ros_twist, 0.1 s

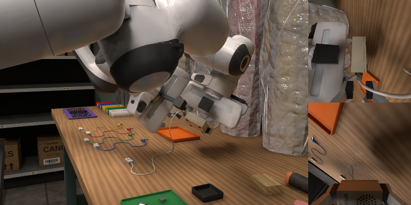R 712 -91 868, -44 16 -88, 49 -78 -38, 60. L 644 -85 913, 80 -3 -60, -60 2 -80, 19. Camera 207 -784 1063, 45 88 -15, 89 -45 0

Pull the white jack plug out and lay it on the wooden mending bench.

right_twist: {linear: {x: 0.003, y: -0.001, z: 0.006}, angular: {x: 0.00, y: 0.00, z: 0.00}}
right_gripper: {position: 0.050}
left_twist: {linear: {x: 0.038, y: -0.011, z: -0.022}, angular: {x: 0.02, y: 0.03, z: 0.01}}
left_gripper: {position: 0.000}
